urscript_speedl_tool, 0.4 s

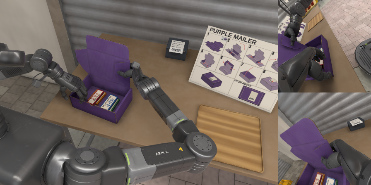R -82 703 776, -83 42 37, 41 0 91, 5, tips 16 41 122, 21 61 124, 4 60 124, -12 60 122, -27 60 109. L -287 774 671, -5 100 2, -99 -6 15, 54, tips 15 -13 124, 21 -80 125, 4 -84 125, -12 -81 121, -28 -83 109. Base. Camera 1651, 0 74 68, 100 -1 0

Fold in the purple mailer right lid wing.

speedl(in_tool([-0.030, -0.011, -0.059, 0.00, -0.27, 0.00]), a=5) # right
rq_move(238) # right
set_thumb([-0.002, -0.023, 0.007]) # right
set_index([-0.001, 0.019, 0.003]) # right
set_middle([0.000, 0.005, 0.002]) # right
set_ring([0.000, 0.002, -0.001]) # right
set_little([0.000, 0.004, 0.000]) # right
speedl(in_tool([0.001, -0.001, 0.000, 0.00, 0.00, 0.00]), a=5) # left
rq_move(97) # left
set_thumb([0.000, 0.000, 0.000]) # left
set_index([0.000, 0.000, 0.000]) # left
set_middle([0.002, 0.007, 0.002]) # left
set_ring([0.000, 0.000, 0.000]) # left
set_little([0.000, 0.000, 0.000]) # left
set_base([0.000, 0.000, 0.000])
